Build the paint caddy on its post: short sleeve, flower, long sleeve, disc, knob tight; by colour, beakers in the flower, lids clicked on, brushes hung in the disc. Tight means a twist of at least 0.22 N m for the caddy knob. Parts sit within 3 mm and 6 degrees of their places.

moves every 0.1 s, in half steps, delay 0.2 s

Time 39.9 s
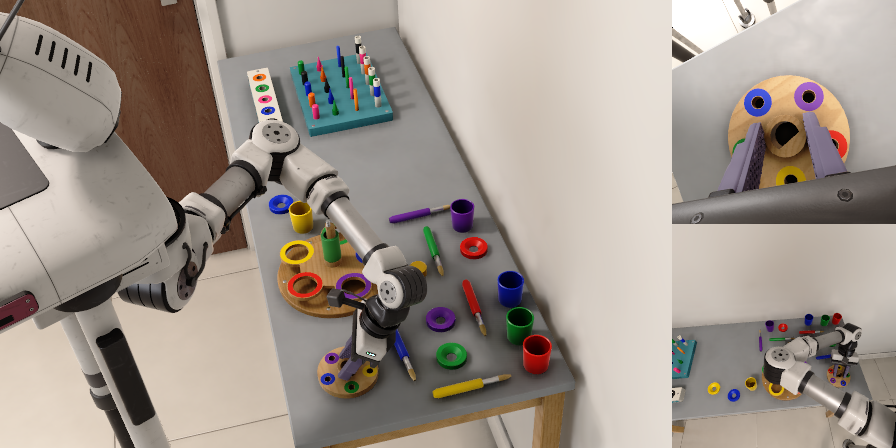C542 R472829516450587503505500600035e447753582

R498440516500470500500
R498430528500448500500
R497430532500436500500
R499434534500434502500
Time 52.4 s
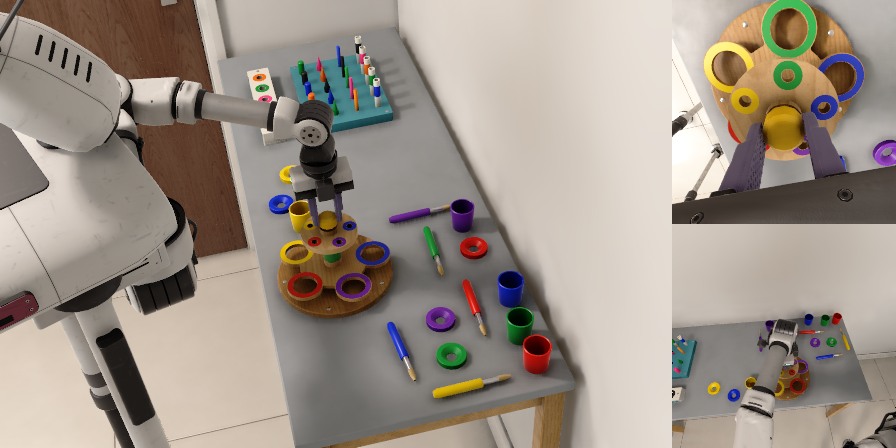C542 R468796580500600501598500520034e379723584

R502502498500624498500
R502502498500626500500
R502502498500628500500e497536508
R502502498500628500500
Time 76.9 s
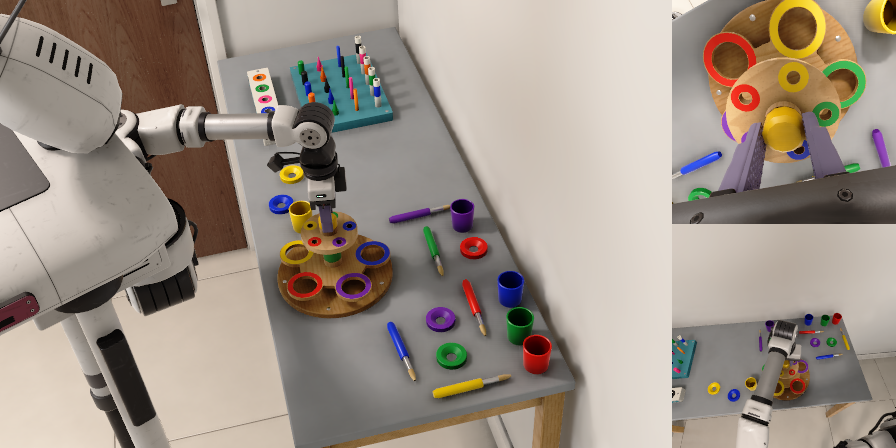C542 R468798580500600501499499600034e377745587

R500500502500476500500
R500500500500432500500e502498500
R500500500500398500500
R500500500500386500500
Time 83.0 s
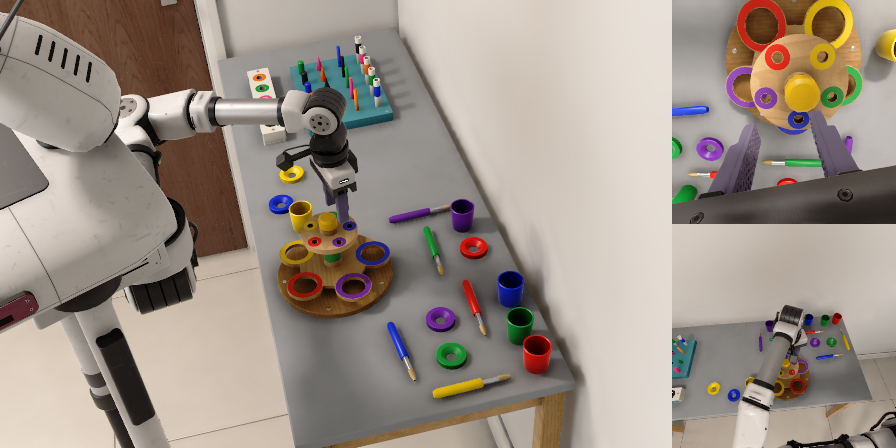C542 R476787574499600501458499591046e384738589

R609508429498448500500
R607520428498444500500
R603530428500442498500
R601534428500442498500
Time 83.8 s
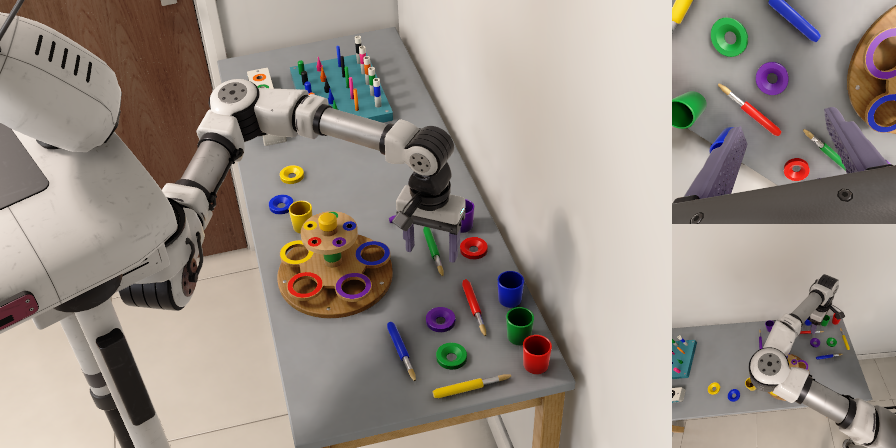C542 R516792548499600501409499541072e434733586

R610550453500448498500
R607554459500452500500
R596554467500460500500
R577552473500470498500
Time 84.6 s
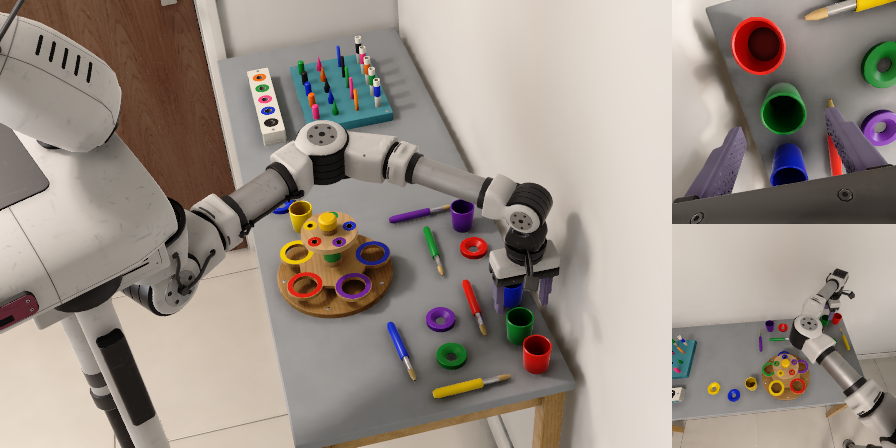C542 R554812529499600500402499481072e471743564

hold
R498500502
R500502502
R499512504
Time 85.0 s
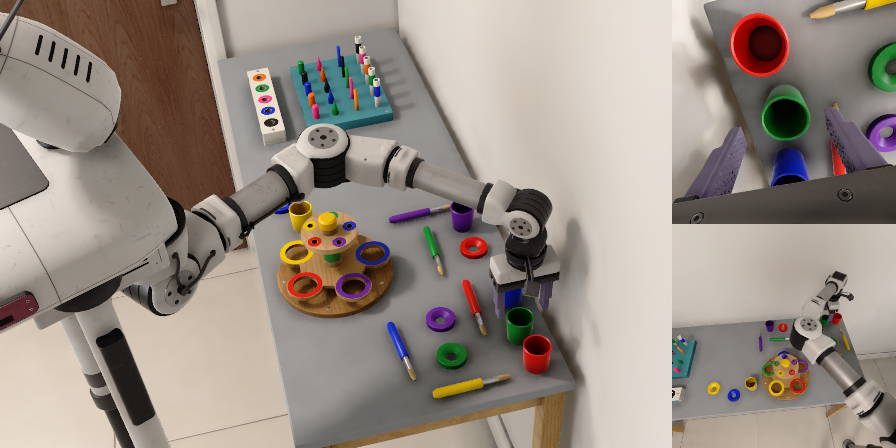C542 R555814529500600501402500481072e472745564

R497524506498500500500
R497536506
R497540504
R500534500
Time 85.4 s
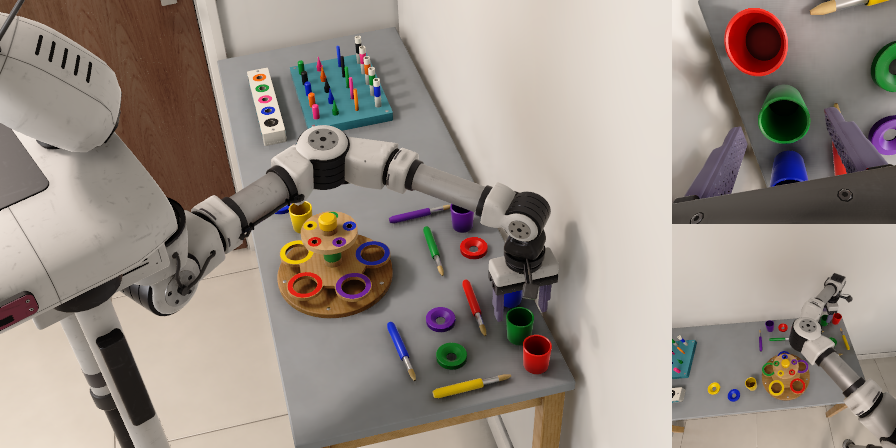C542 R554817530500600500402500481072e471746565

R500524500
R500514500
hold
hold
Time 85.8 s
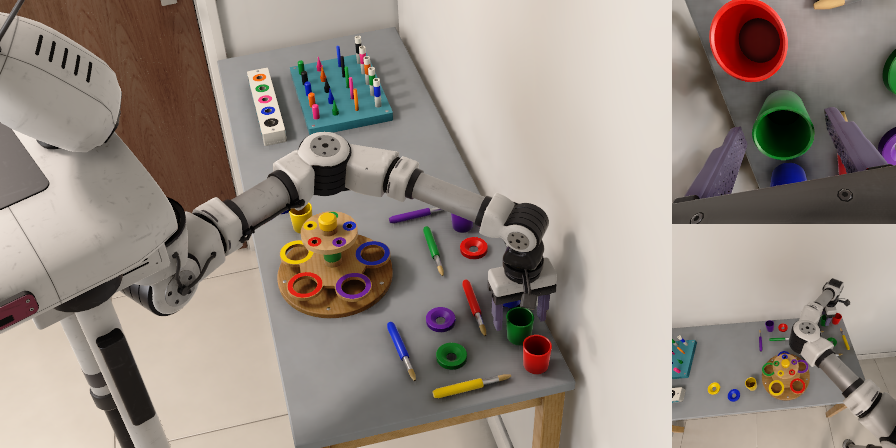C542 R554824530500600500402500481072e471750565

R500498500500498498468
hold
R500500500500500500500
hold
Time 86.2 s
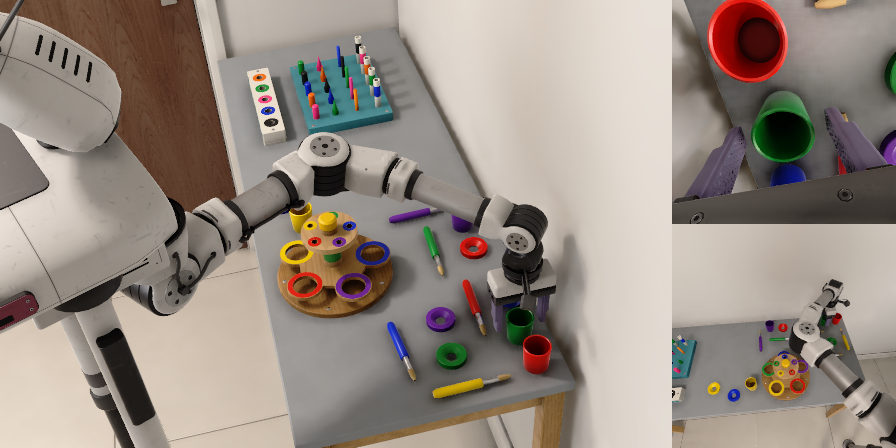C542 R554824531500600500402500480072e471750565

hold
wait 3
R500482500500498500500
R495460503500492500500
R477436517500476500500
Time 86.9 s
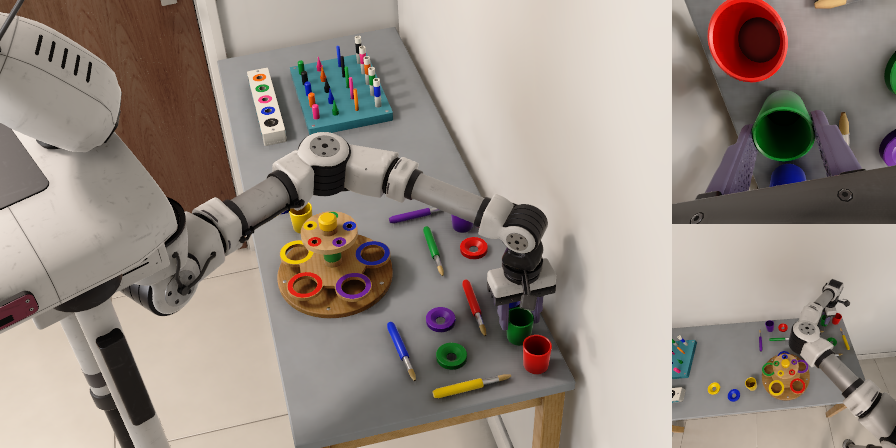C542 R554824531500600500402500480049e471750565

R457428534500460500500
R438436554500446500500e438466552
R430452565498438502500
R427474572498434502500
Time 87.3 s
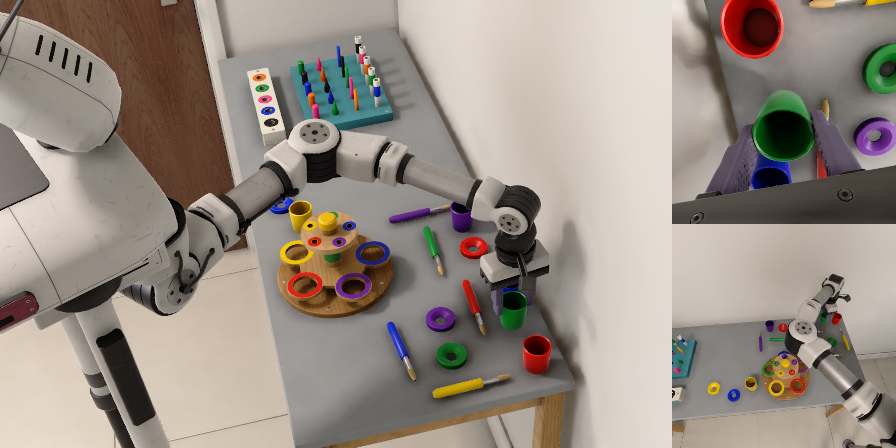C542 R550813534501600500406501465049e466743569

R429488575500434502500
R433498575500434502500
R437502576500434500500
R439506574500434500500
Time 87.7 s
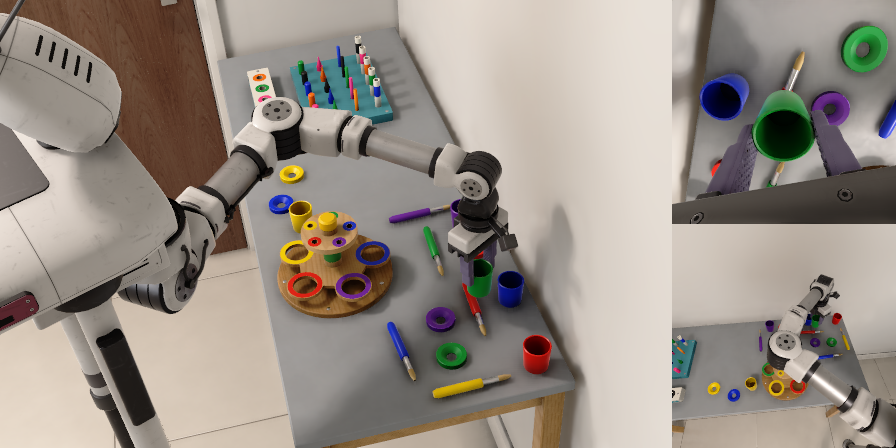C542 R535806548501600500431500428049e450739580

R443506575500436500500
R447502575500436502500
R449498578500434502500
R451494578502434502500
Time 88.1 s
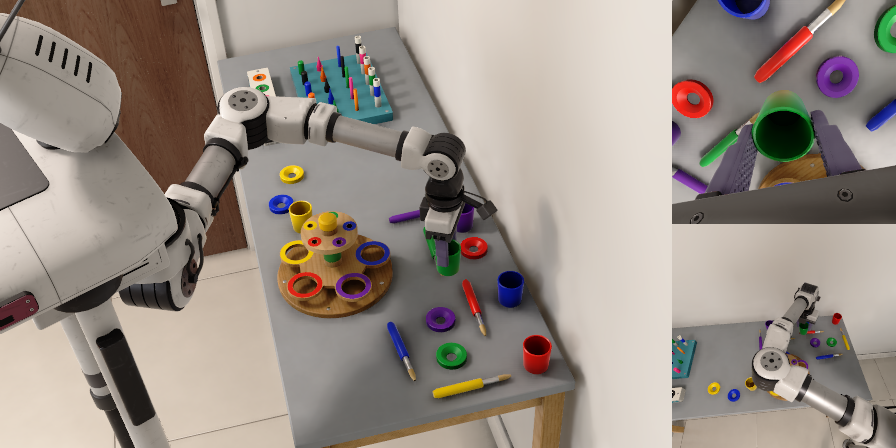C542 R523807564501600500471500404049e435737587

R450490580502434500500
R449488578500436500500
R443486575500436500500
R436490570500436500500
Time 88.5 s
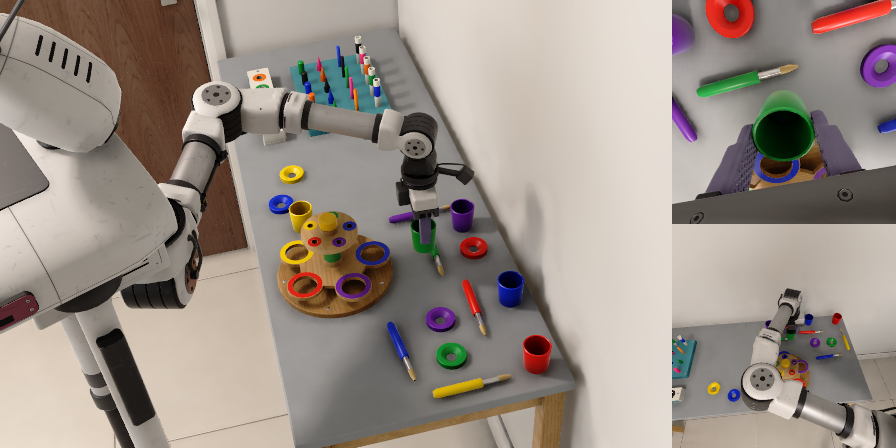C542 R512806580500600501518501402049e423735589

R426496564500434500500
R415506557500434500500
R408512550500436500500
R401518540500438502500
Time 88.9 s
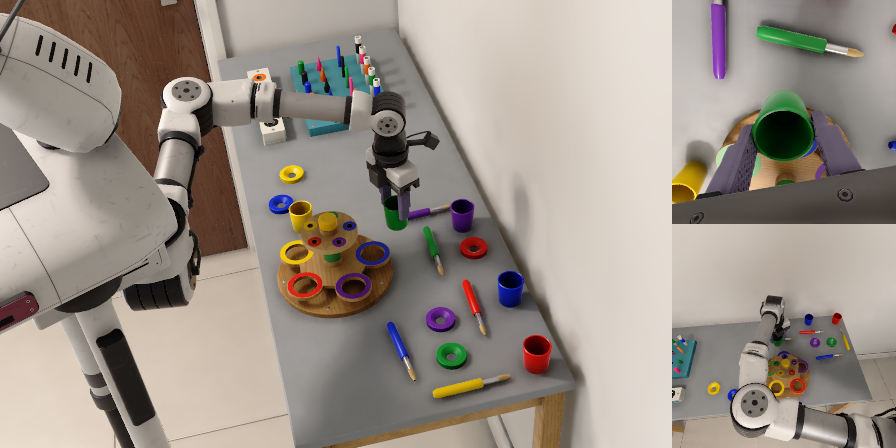C542 R501804593500600501555500417049e409732590

R400522534500442502500
R417522518500454500500e425502487
R437520501500468500500e441508490
R464516481500484500500e465504493
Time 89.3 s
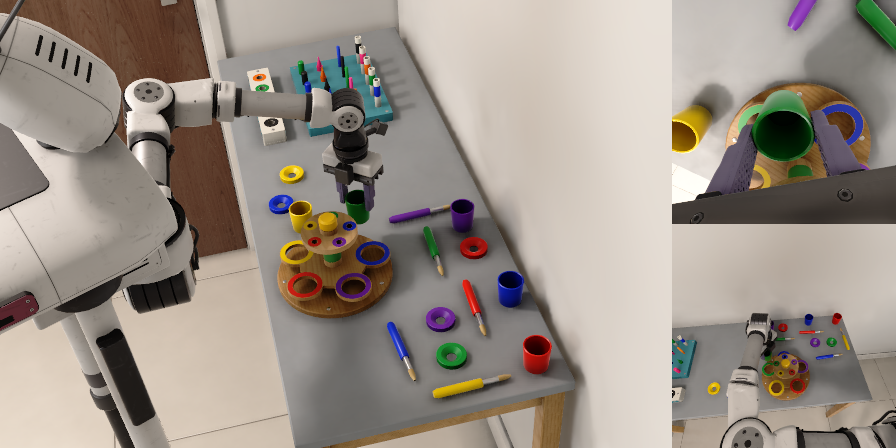C542 R480808603500600501589501454049e392731589

R484512469
R497506477
R499502492
hold
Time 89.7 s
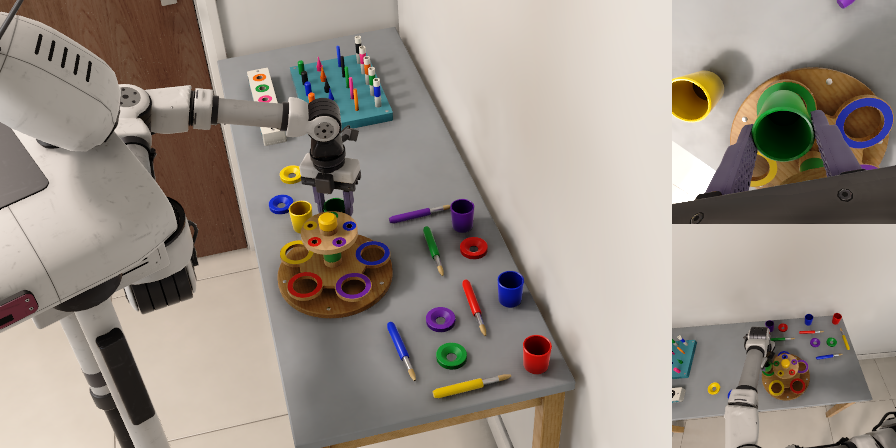C542 R471811601500600501595500468049e383731587

hold
R498510498500498500500
R498524498
R498534498
R500538500
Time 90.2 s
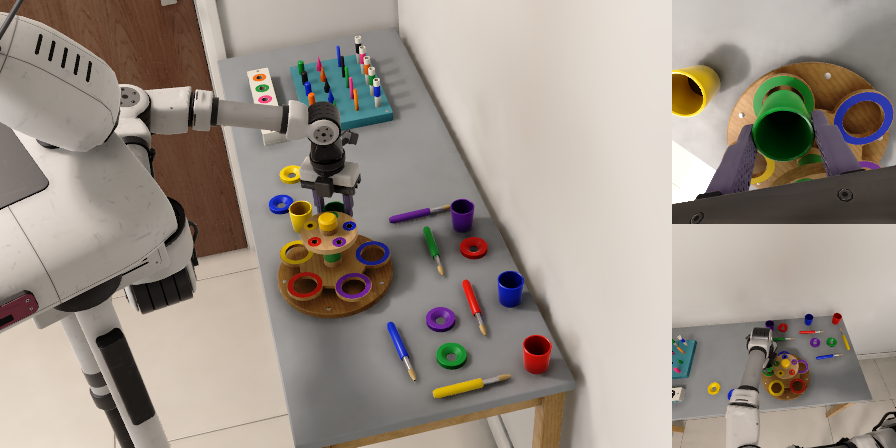C542 R470812600500600501595500468049e383732587

R500534500
R500526500502500500512
R500514500
R500506498500500500500
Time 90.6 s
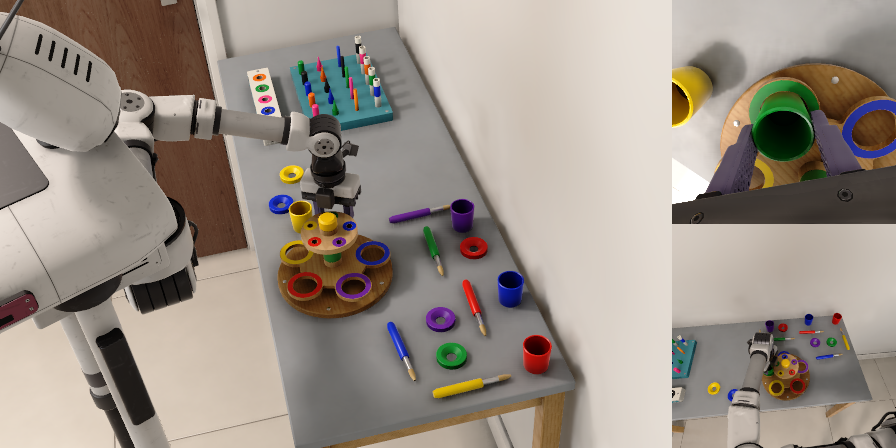C542 R470819600500600501595500468049e384735588

hold
hold
hold
R500478502
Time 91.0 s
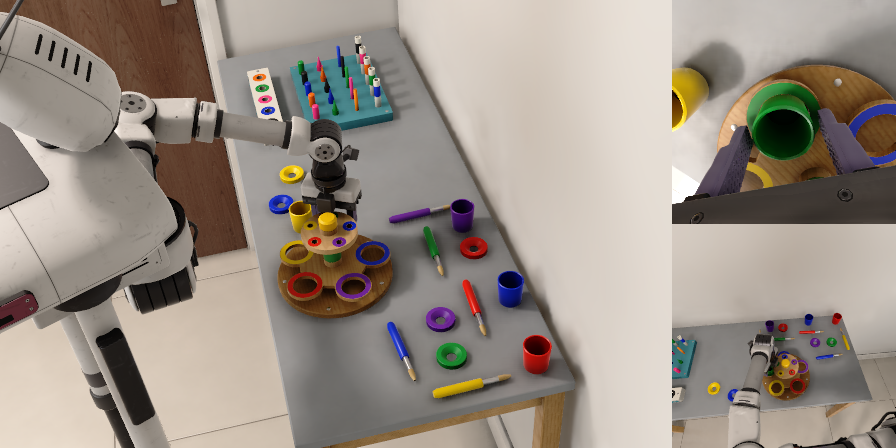C542 R470821599500600501595501468061e384736588

R504458503500498500500
R520442505500492500500
R542440506500484500500
R574440505498474500500
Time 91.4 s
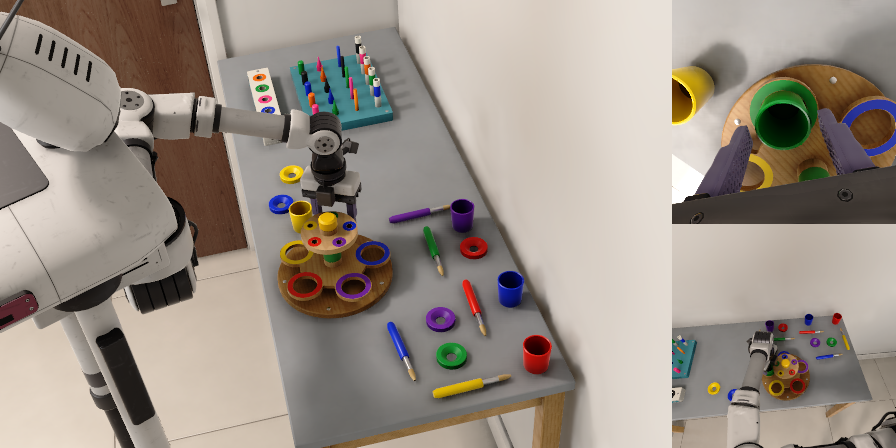C542 R471816600500600501595501469061e384734588

R603444499496462501511
R622454481490454501500
R625466461486448500500
R620484440482446499500
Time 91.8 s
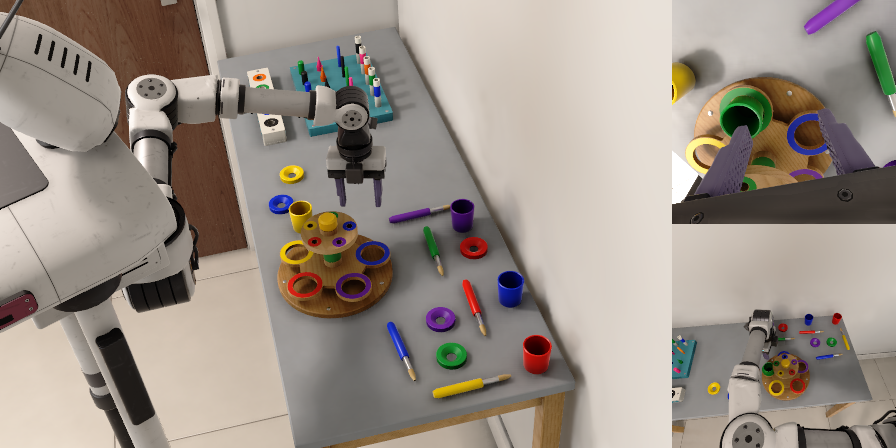C542 R488803600499600499600501490061e396729589

R616496424480444497500
R612506411481442493500
R610506407483442492500
R612502411485444492500
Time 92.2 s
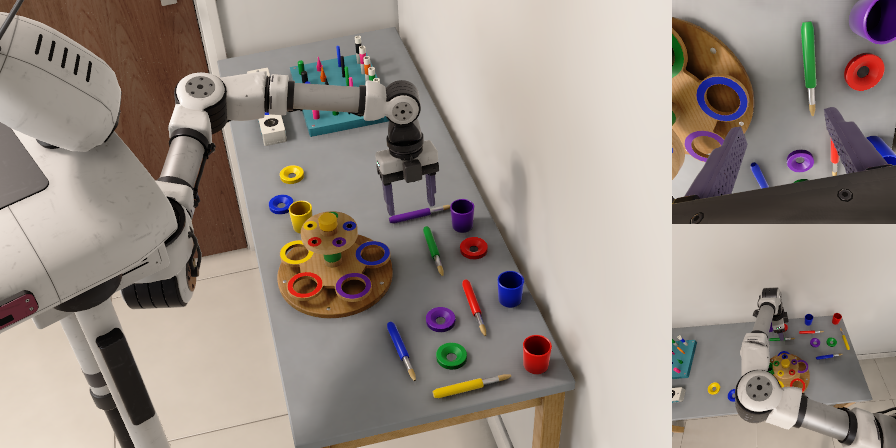C542 R512800586503599486596501529072e418730589

R615498417487446492500
R612508421493448493500
R608522422497450495500e588506466
R593536430500458498500e582516465
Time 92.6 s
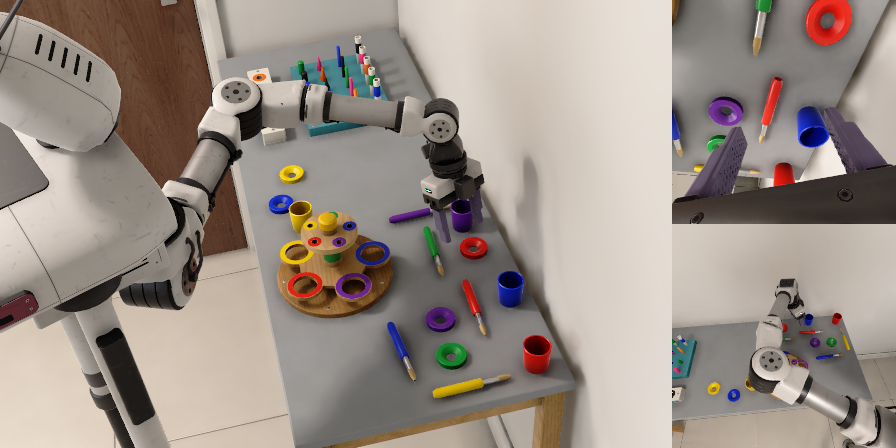C542 R535801568515597480577501563072e434732586

R575546444500466500500
R543550468500480500500
R516544486500490500500
R502528498
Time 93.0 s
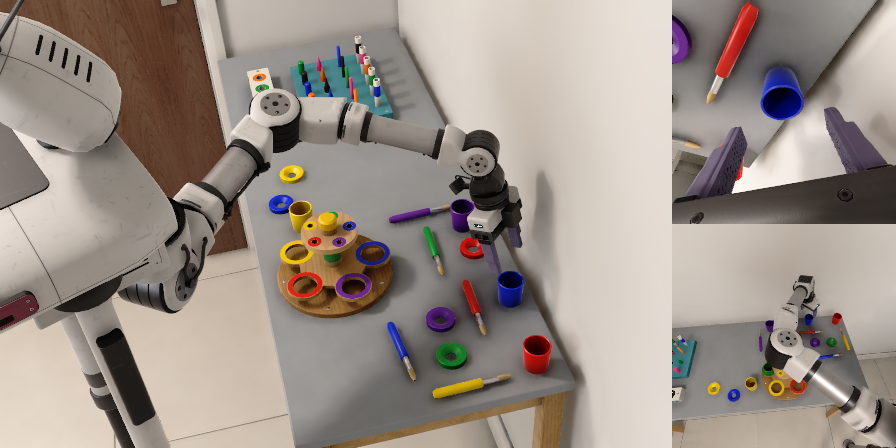C542 R553808555521597485557501582072e451735579

hold
hold
hold
hold
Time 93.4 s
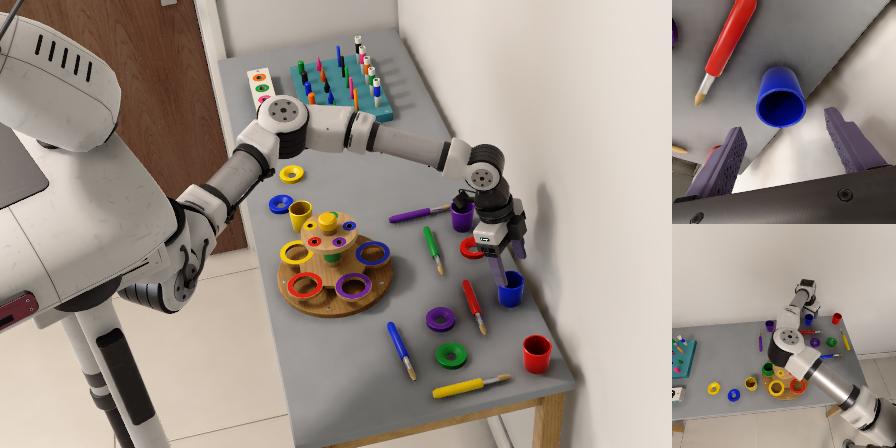C542 R554813554521597485555501584072e454738578

R500512500
R500526498502502498500
R501538496
R501540496
R500534500
